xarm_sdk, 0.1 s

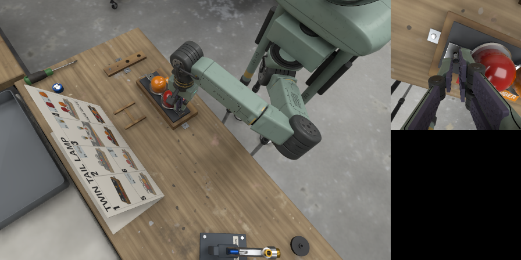R 577 -147 950, 0 0 -100, 26 -97 0, 8. Camera 917 151 1714, -37 -23 -90, -71 69 11
arm.set_servo_cartesian([576.7, -147.1, 949.8, -180.0, 0.1, 15.0])
arm.set_gripper_position(55)

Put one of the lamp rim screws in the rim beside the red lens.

arm.set_servo_cartesian([576.4, -147.4, 945.8, -180.0, 0.1, 15.0])
arm.set_gripper_position(1)
